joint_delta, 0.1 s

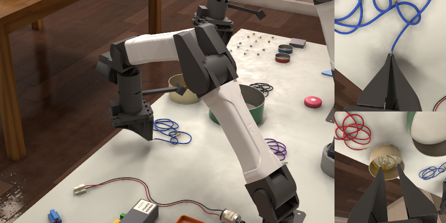R joints 17 21 72 77 83 -30, 411 -193 151, 13 16 -98, -74 67 1, 22. L joints 17 43 69 68 88 61, 457 130 21, 0 -3 -100, -70 72 -2, 2. Camera -152 1158 785, 41 -76 -50, -88 -48 1

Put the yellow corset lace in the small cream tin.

L508527453525496425498
